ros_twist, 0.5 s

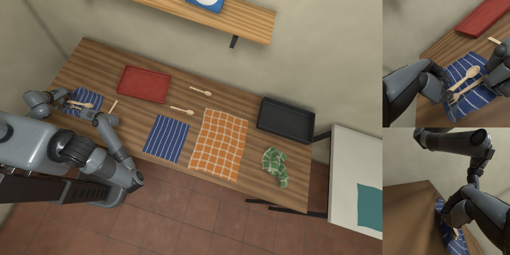R 306 16 37, 24 53 -81, -8 84 53, 0, tips 17 41 122, 24 54 123, 6 52 123, -14 43 56. L 356 118 75, 0 -1 -100, -100 4 0, 19, tips 17 -29 123, 25 -65 124, 6 -64 125, -13 -41 66. Base. Camera -1 -585 1146, 35 -2 -94, 24 -96 11

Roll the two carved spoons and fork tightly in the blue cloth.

right_twist: {linear: {x: 0.022, y: 0.001, z: 0.001}, angular: {x: 0.00, y: 0.00, z: 0.00}}
right_gripper: {position: 0.000}
right_thumb: {thumb_x: 0.000, thumb_y: 0.000, thumb_z: 0.000}
right_index: {index_x: 0.000, index_y: 0.000, index_z: 0.000}
right_middle: {middle_x: 0.000, middle_y: 0.000, middle_z: 0.000}
right_ring: {ring_x: 0.000, ring_y: 0.000, ring_z: 0.000}
left_twist: {linear: {x: 0.000, y: 0.000, z: 0.000}, angular: {x: 0.00, y: 0.00, z: 0.00}}
left_gripper: {position: 0.019}
left_thumb: {thumb_x: 0.000, thumb_y: 0.000, thumb_z: 0.000}
left_index: {index_x: 0.000, index_y: 0.000, index_z: 0.000}
left_middle: {middle_x: 0.000, middle_y: 0.000, middle_z: 0.000}
left_ring: {ring_x: 0.000, ring_y: 0.000, ring_z: 0.000}
cmd_vel: {linear: {x: -0.019, y: 0.000}, angular: {z: 0.000}}
